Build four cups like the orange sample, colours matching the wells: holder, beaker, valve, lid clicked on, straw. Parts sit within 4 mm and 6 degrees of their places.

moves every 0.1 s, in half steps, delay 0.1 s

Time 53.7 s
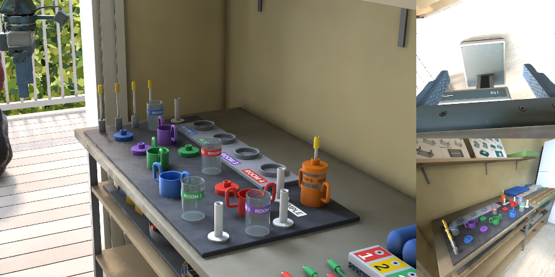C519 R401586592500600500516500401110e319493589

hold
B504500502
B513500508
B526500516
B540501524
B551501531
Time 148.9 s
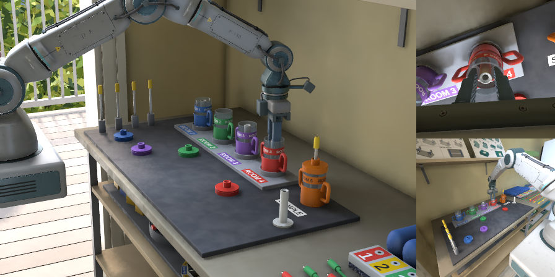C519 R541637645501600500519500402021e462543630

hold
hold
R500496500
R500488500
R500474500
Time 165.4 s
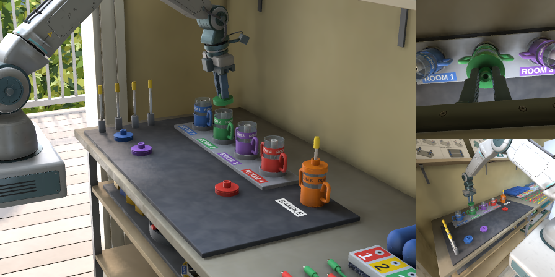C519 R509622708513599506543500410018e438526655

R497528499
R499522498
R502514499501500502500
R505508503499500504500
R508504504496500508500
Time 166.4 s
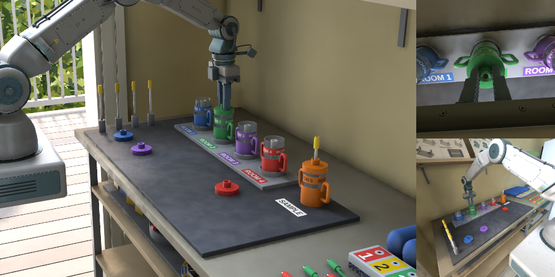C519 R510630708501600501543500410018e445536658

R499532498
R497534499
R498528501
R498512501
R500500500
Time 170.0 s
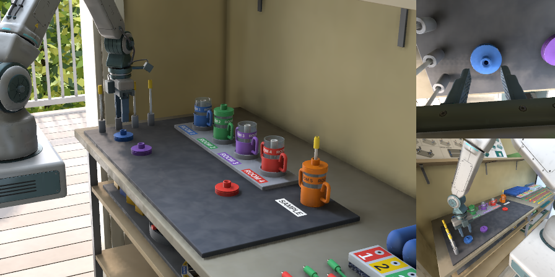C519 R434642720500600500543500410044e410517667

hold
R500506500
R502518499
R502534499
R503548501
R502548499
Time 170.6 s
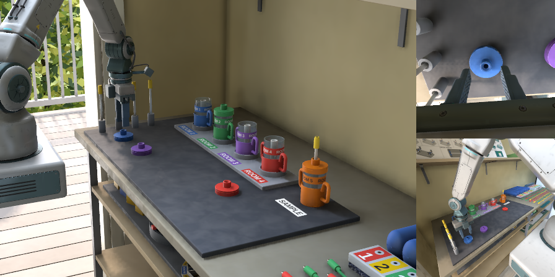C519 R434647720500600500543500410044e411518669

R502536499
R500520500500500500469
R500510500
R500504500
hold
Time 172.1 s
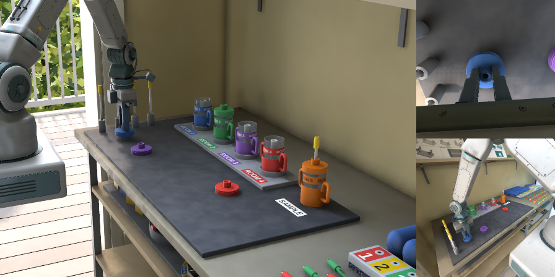C519 R438647721501600501543500410018e413520669

R595442532503500495500
R602448533502500493500
R604452535504500492500
R604454535504500492500
R606454534504500492500
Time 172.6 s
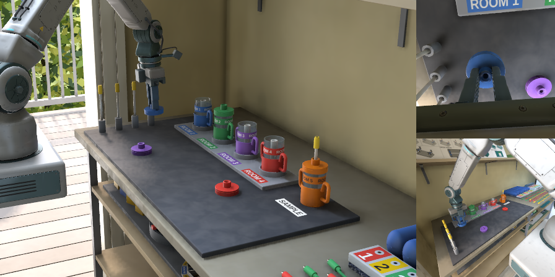C519 R460634728505600502543500410018e419522668

R605456537504500492500
R602458535504500492500
R592464530
R578472525503500495500
R553482520503500495500
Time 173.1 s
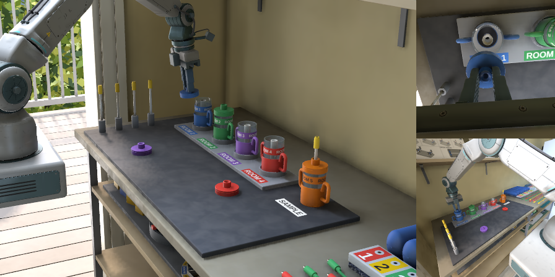C519 R486623737511599505543500410018e429531670

R534488512
hold
R506498500
hold
hold
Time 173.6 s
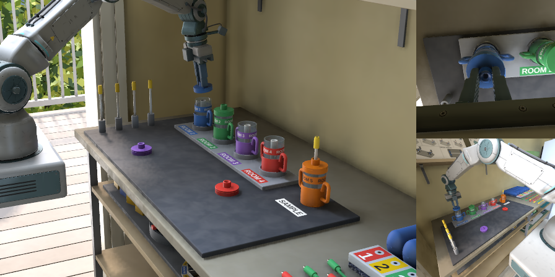C519 R494620740513599506543500410018e432536672

R497512499502500499500
R495522497
R495530497
R497528499
R500522500
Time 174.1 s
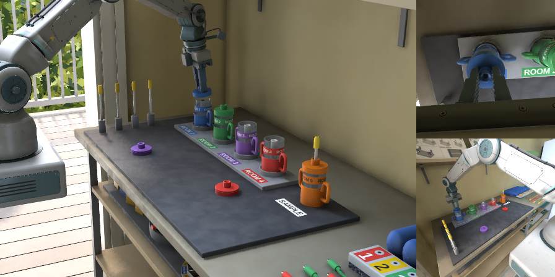C519 R493625739513599507543500410018e432536672

R500514500
R504508501497500503500
R508504504496500508500
R508504504494500515500
R504506501491500518500
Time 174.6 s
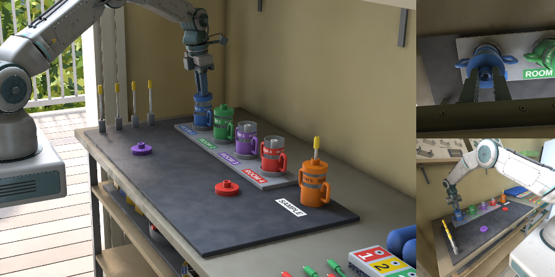C519 R495628740508600504543500410018e436542674

R502512499492500515500
R500520500495500510500
R497528499
R497532499
R500532500
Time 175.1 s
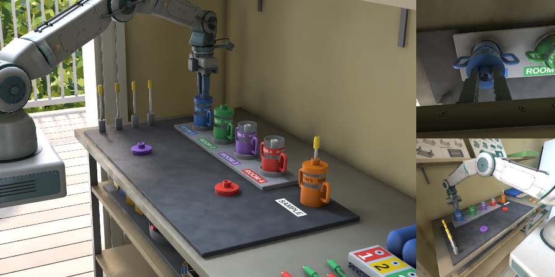C519 R495630740500600501544500410018e439548675

R500526500
R500514500
R500500500
R500498500
hold
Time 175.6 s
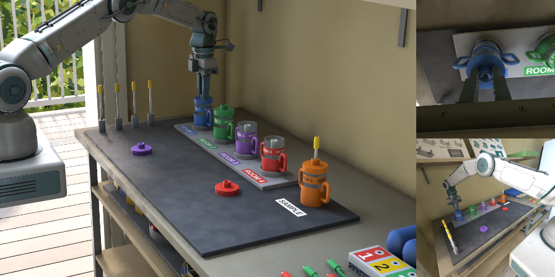C519 R495631740500600500543500410018e439549675

hold
R500498500500500500514
hold
hold
hold
R500494500
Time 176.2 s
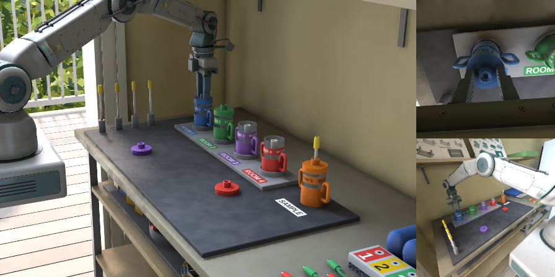C519 R495630740500600500543500410032e439549675

R500480500
R497466497
R490458489
R473468471500500500504
R453488446
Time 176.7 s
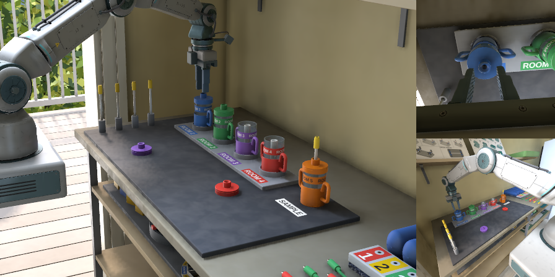C519 R493624738500600500543500410032e438545674

R438510428500500500506e468412449
R430522418
R428530417
R428536417
R428538417
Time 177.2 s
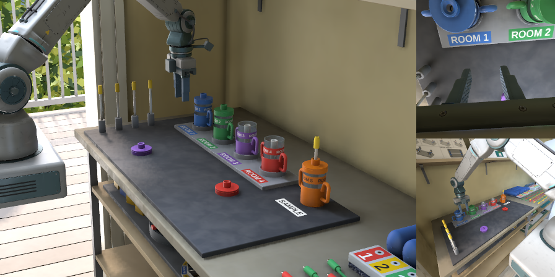C519 R475629718500600501543500410042e428521660

R430540416
R430540418498500501503
R429540420
R435538427
R445534436
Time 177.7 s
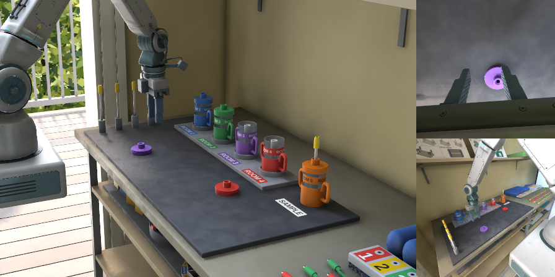C519 R457639697500600500543500410045e421513653

R458526451
R472516467
R486508484
R494504494
hold
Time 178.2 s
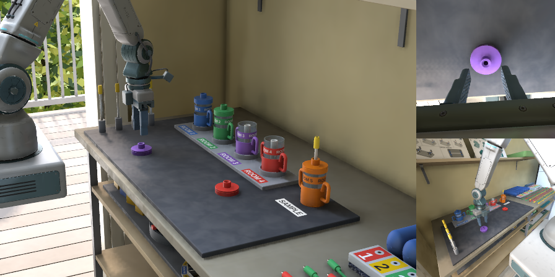C519 R450643690500600500543500410045e419511651

R500500500
hold
R502506499
R503516501
R503532501
R503546501
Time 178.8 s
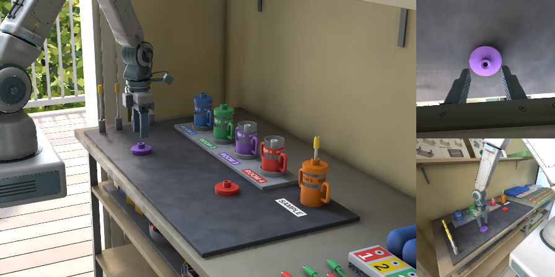C519 R451646690500600500543500410045e421513653

R502548499
R500536500
R500520500502500499468
R500510500
hold
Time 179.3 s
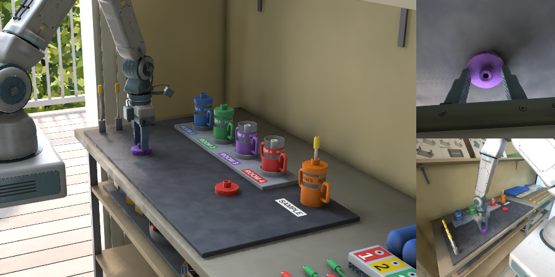C519 R451654690500600500543500410019e425517657

hold
hold
R500500500500500500492
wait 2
R500486500
R506470498
R530454494
R558446491501500497500
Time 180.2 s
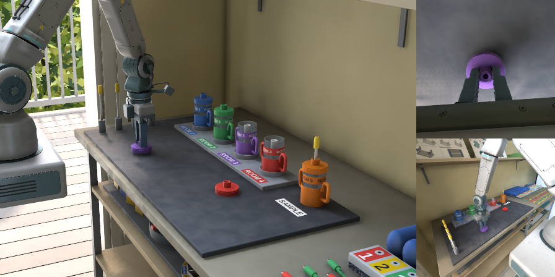C519 R451651690500600500543500410019e423516656

R586444486503500495500
R600448484503500495500
R608452481503500495500
R610458482503500495500
R610460482502500493500
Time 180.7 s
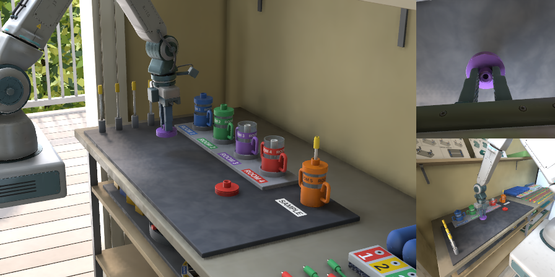C519 R475637686504600502543500410019e428513645

R612462482502500493500
R612462482504500492500
R612464482504500492500
R612464482
R608468483503500495500
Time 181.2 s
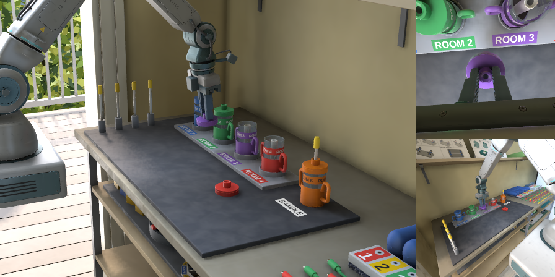C519 R501628681509599505543500410019e436517641

R596472485503500495500
R580476486502500493500
R556482492
R536490494501500497500
hold
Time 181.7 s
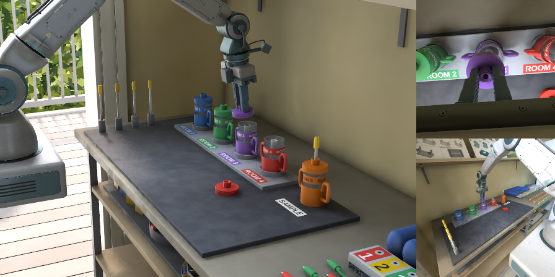C519 R524621677513599506544500410019e446525638

R504498499
hold
hold
R497512497
R494524496
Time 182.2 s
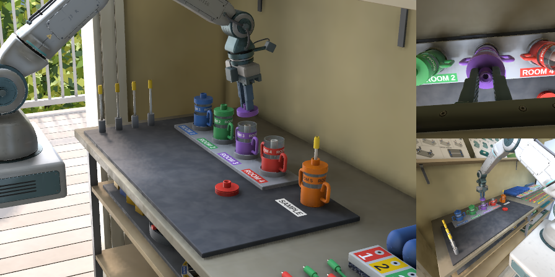C519 R526621677513599507544500410019e446525638

R495530497
R497528499
R500520500
R500514500
R503508501499500503500
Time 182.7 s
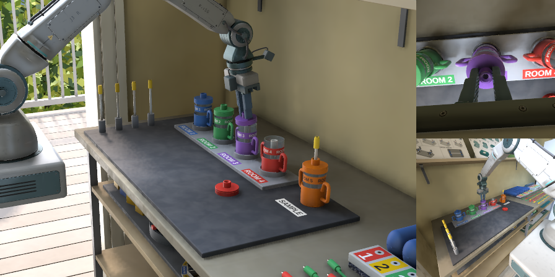C519 R525627677513599507544500410019e447526638

R505504503496500508500
R508504504494500513500
R505506503491500518500
R503514501492500515500
R500520500495500510500
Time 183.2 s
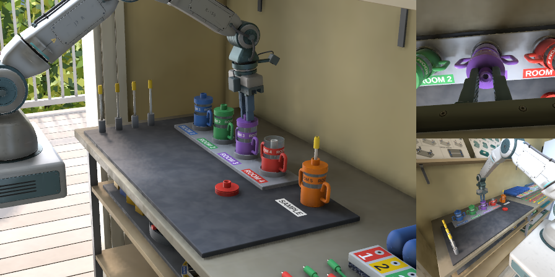C519 R526628677505600503544500410019e451532640

R497526499
R497532499
R500534500
R500528500
R500516500
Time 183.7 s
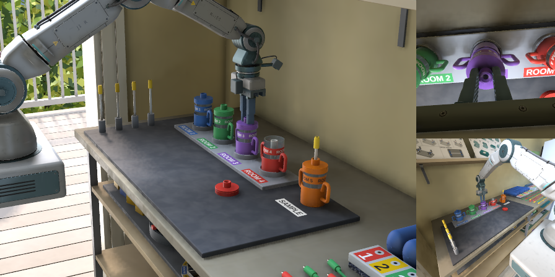C519 R526631677501600501544500410019e454536642

R500504500
R500500500
hold
hold
R500500500500500500513
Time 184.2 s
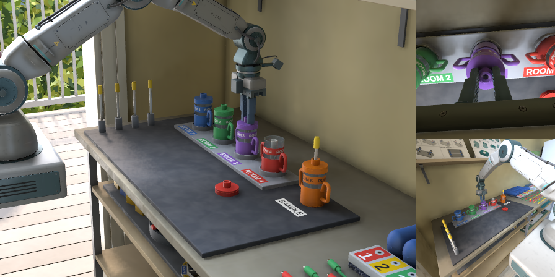C519 R526630677501600500544500410019e453535642

hold
hold
hold
R499494498
R499484498
R499470496
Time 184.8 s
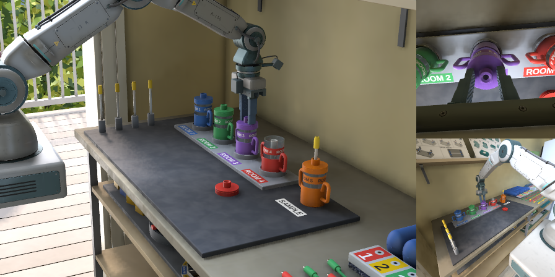C519 R526630677501600500544500410032e453535641

R497460492
R493466473500500500504
R486484446
R480508420500500500505
R475522407
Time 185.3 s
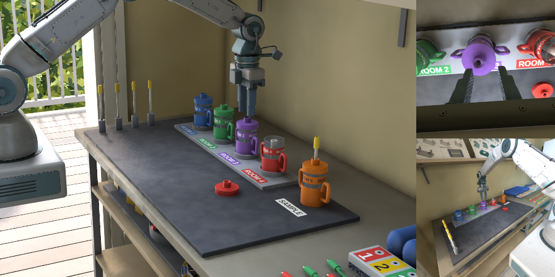C519 R524623670501600500544500410041e449527636

R474530403499500503503
R473534401
R474540403
R474540403
R475540407
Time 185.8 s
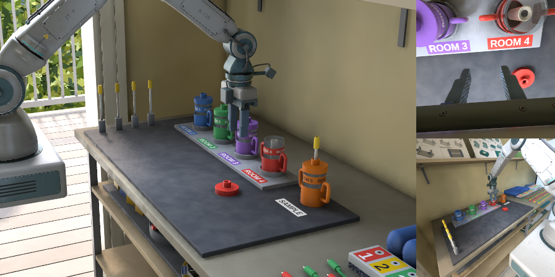C519 R518631647500600500544500410044e447523626

R476542409
R478538417
R480532429
R485524448
R491516467
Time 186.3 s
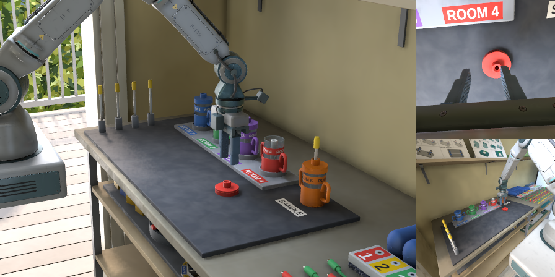C519 R511641624500600500543500410044e448522615

R496508482
R497504492
hold
hold
hold
R503510501
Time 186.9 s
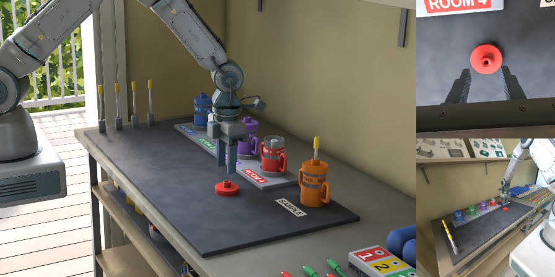C519 R510643620500600500544500410044e448522614

R503524501
R503540501
R503548501
R503542501
R502528499499502498469
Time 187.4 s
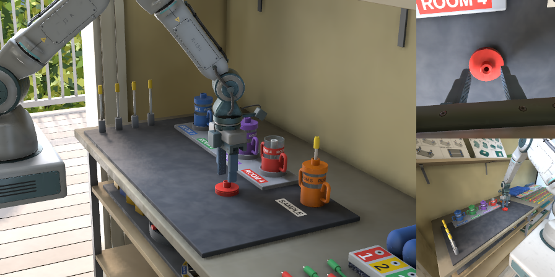C519 R511650621500600500544500410044e452526614

R500514500
R500506500500500500500
hold
hold
R500502500500500500493
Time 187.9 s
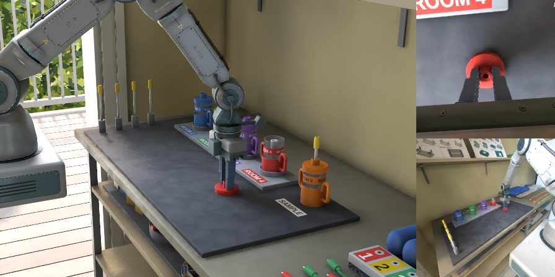C519 R511654621500600500543500410018e454528614

R500502500500500500504
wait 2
R500490500
R501474502
R509448509501500497500
R518428521503500495500
R534416537504500492500
R546418548506500492500
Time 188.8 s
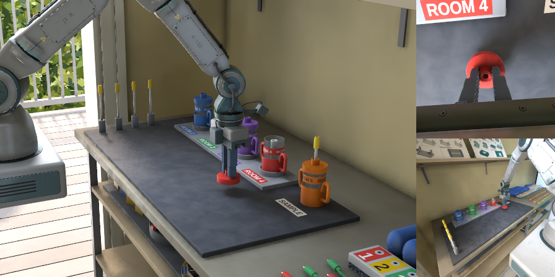C519 R513645623502600501543500410018e450523615

R556424553505500490500
R563430557505500490500
R568440559505500490500
R572452558504500492500
R567466549503500495500
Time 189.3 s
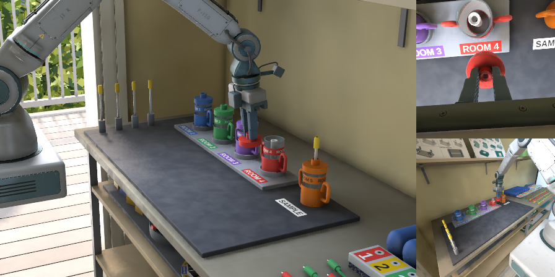C519 R529624637511599505543500410018e449523620

R559478537503500495500
R542490526
R528496514
R513500506
hold
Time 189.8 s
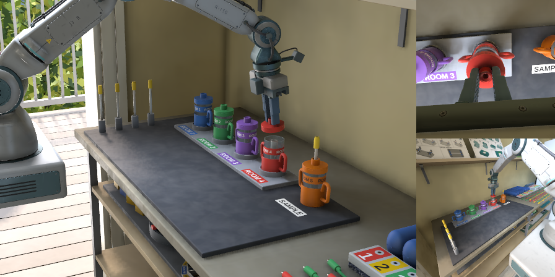C519 R540620645513599506543500410018e453529623

hold
R497512499
R495524497
R497530497
R499528498
